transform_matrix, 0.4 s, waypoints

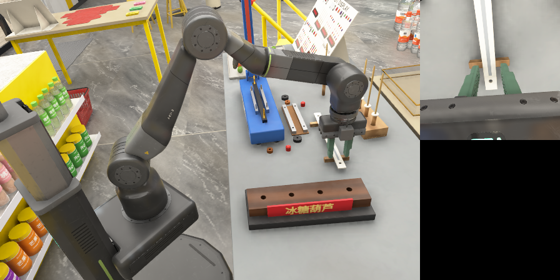R 486 -428 35, -1 0 -100, 69 -72 0, 34. Base. Camera -206 -726 664, 50 63 -60, 70 -70 -15
matrix: 0.720 0.694 -0.005 0.486 0.694 -0.720 0.002 -0.428 -0.002 -0.005 -1.000 0.035; gripper: 0.034
base: 0.000 0.000 0.000

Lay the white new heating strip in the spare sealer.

matrix: 0.720 0.694 -0.005 0.486 0.694 -0.720 0.002 -0.427 -0.002 -0.004 -1.000 0.027
